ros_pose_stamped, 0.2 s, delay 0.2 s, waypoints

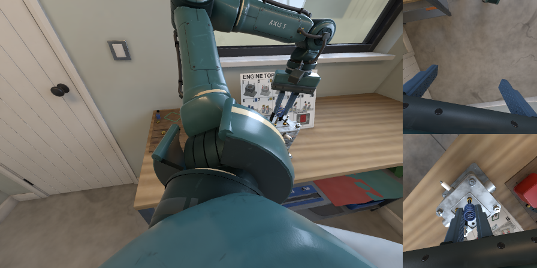R -131 -542 221, 0 0 -100, 99 -14 0, 19. L 488 53 224, 0 0 -100, 0 100 0, 110. Base. Head -77 40. Camera 48 -83 455, 17 -75 -64, -98 -22 0
right_pose: {position: {x: -0.1314, y: -0.5415, z: 0.2209}, orientation: {x: 0.756, y: 0.655, z: 0.000, w: 0.000}}
right_gripper: {position: 0.0190}
left_pose: {position: {x: 0.4882, y: 0.0527, z: 0.2241}, orientation: {x: 0.000, y: 1.000, z: 0.000, w: 0.000}}
left_gripper: {position: 0.1100}
base: {forward: 0.0000, left: 0.0000, turn_left: 0.000}
head: {pan: -1.351, tilt: 0.697}

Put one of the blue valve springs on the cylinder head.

right_pose: {position: {x: -0.1313, y: -0.5413, z: 0.2105}, orientation: {x: 0.756, y: 0.654, z: 0.000, w: 0.005}}
right_gripper: {position: 0.0002}
left_pose: {position: {x: 0.4880, y: 0.0526, z: 0.2246}, orientation: {x: 0.000, y: 1.000, z: 0.000, w: 0.000}}
base: {forward: 0.0000, left: 0.0002, turn_left: 0.000}
head: {pan: -1.348, tilt: 0.697}
